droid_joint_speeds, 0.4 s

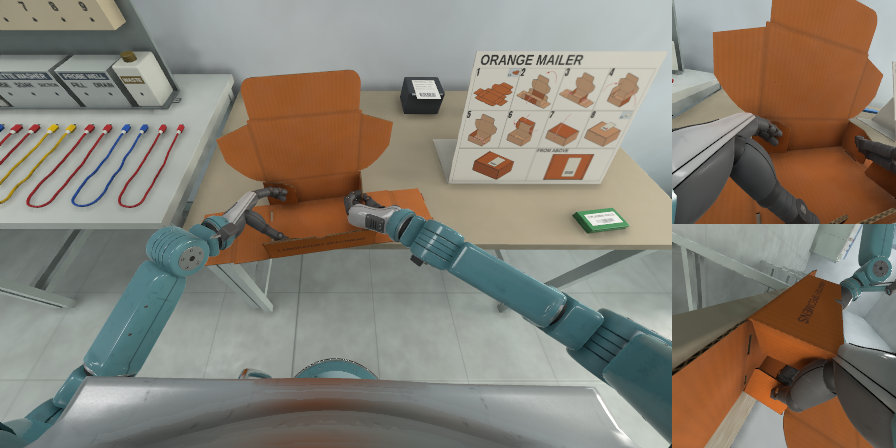R joints 33 35 -55 115 4 -29 -41, 526 -52 54, 93 5 -35, -6 100 0, 0, tips 16 40 123, 21 51 125, 6 51 124. L joints 4 25 -12 123 35 -46 52, 474 124 49, 21 -77 -60, -97 -21 -6, 96, tips 14 19 120, 21 -111 121, 4 -105 126. Torso joints 259. Base. Head 1 57. Camera 156 1 501, 55 1 -84, 2 -100 0

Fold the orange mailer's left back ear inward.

[0.00, 0.00, 0.00, 0.00, 0.00, 0.00, 0.00, 1.00, 0.000, 0.000, 0.000, 0.000, 0.000, 0.000, 0.000, 0.000, 0.000, 0.08, -0.05, -0.06, -0.03, -0.05, -0.07, 0.01, 0.00, 0.014, -0.021, 0.008, 0.000, 0.012, 0.006, 0.000, 0.000, 0.000, 0.000, 0.000, 0.000, 0.000, 0.00, 0.00]
